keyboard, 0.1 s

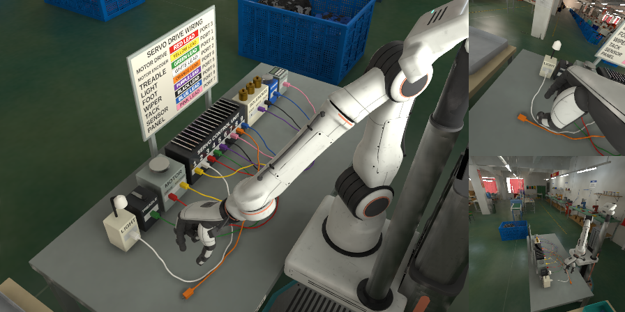R -127 967 671, -20 96 -21, -76 -2 65, 25, tips 21 34 176, 21 99 178, 9 62 105, -14 57 94, -31 55 85. Base. Camera 1095, -1 67 74, 100 1 0

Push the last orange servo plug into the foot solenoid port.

> d1 f13 s9 q2
